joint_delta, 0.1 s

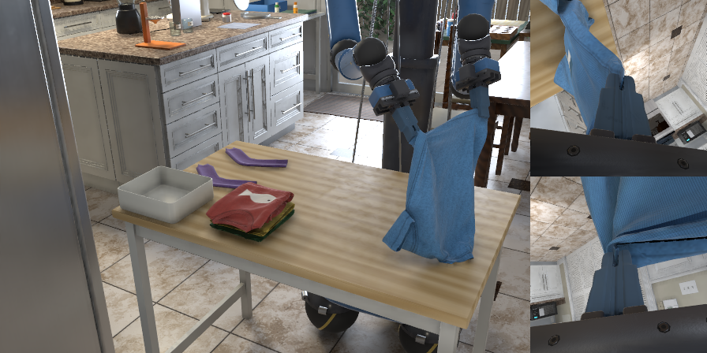R joints -30 38 72 20 -64 -19, 668 199 1086, 45 61 -65, -76 64 8, 3. L joints 8 -3 138 -11 -98 -45, 474 312 1087, 57 27 -78, 37 76 53, 3. Torso joints 761. Base. Camera 1814 457 1505, -80 -44 -41, -47 88 -3

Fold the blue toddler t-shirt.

R523474513531469453497 L453457496476523549497 B500500500
